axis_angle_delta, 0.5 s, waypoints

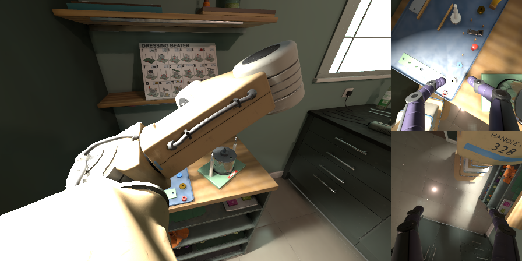R 256 -204 426, 0 0 -100, 0 100 0, 126, tips 0 -74 146, 0 74 147. L 229 509 152, -8 29 -95, 97 26 0, 42, tips 0 30 146, 0 -29 146. Base. Head 61 31. Camera 62 79 568, 42 75 -52, 87 -49 0

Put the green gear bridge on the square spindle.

right position: 0.0 0.0 0.0; rotation: 0.24 -0.95 0.21 0.1; index: 0.0 0.0 0.0
left position: -8.0 -0.2 -4.9; rotation: 0.08 0.06 0.99 34.7; gripper: 4.2; thumb: 0.0 0.0 0.0; index: 0.0 0.0 0.0
base: 0.0 0.0 0.0
head: 0.0 -0.2
